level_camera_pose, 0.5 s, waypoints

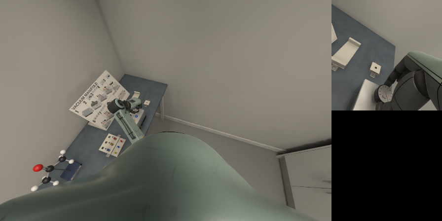R -234 746 465, 1 100 2, 48 -3 88, 22, tips 19 27 148, 20 82 150, 8 54 75, -14 51 68. Base. Camera 1749, 0 85 52, 100 0 0
R442687366501600502548497588022t500500500i500500500m500500500r500500500 B500500500

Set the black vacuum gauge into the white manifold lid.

R442687366503600500586498551007t501514497i502486497
